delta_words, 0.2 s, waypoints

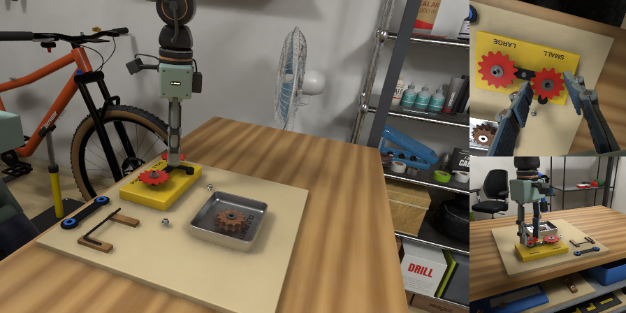R -103 288 655, 0 100 0, -17 0 99, 51. Base. Camera 372, 4 41 91, 100 -10 0

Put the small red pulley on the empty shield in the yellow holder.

R down 7 close 14 B500500500
